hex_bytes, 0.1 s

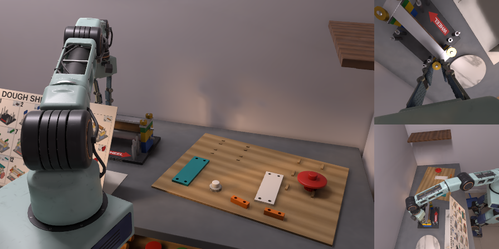R -293 559 1292, 0 100 0, -70 0 -71, 25. Base. Camera 1509, 1 44 90, 100 -2 0

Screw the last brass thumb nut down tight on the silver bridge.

8008008008017F57C1FFF800800800
